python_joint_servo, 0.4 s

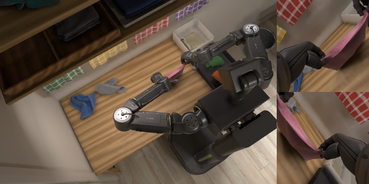R joints 74 41 -86 132 40 -81 74, 433 -51 1031, 2 1 -100, 95 32 3, 0, tips 15 37 103, 20 49 107, 4 45 106, -11 38 103, -23 40 92. L joints 98 60 -112 142 42 -70 84, 414 156 1037, 2 0 -100, -99 16 -2, 3, tips 15 -33 103, 17 -49 105, 3 -49 104, -10 -44 102, -24 -45 91. Torso joints 803. Base. Camera -59 452 2288, 36 -11 -93, -52 -85 -10
right.servo_j([1.297, 0.709, -1.502, 2.304, 0.700, -1.418, 1.287])
right.gripper.move(0.000)
right.move_thumb(0.015, 0.037, 0.103)
right.move_index(0.020, 0.049, 0.107)
right.move_middle(0.004, 0.045, 0.106)
right.move_ring(-0.011, 0.038, 0.103)
right.move_little(-0.023, 0.040, 0.092)
left.servo_j([1.719, 1.041, -1.947, 2.479, 0.739, -1.228, 1.474])
left.gripper.move(0.003)
left.move_thumb(0.015, -0.033, 0.103)
left.move_index(0.017, -0.049, 0.105)
left.move_middle(0.003, -0.049, 0.104)
left.move_ring(-0.010, -0.044, 0.102)
left.move_little(-0.024, -0.045, 0.091)
torso.move(0.803)
base.move(0.000, 0.000, 0.000)

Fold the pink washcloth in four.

right.servo_j([1.673, 0.680, -1.692, 2.361, 0.936, -1.428, 1.538])
right.move_thumb(0.017, 0.063, 0.087)
right.move_index(0.016, 0.026, 0.096)
right.move_middle(0.004, 0.033, 0.099)
left.servo_j([1.838, 1.066, -1.882, 2.462, 0.958, -1.213, 1.327])
left.gripper.move(0.000)
left.move_thumb(0.014, -0.041, 0.099)
left.move_index(0.017, -0.041, 0.102)
left.move_middle(0.003, -0.047, 0.103)
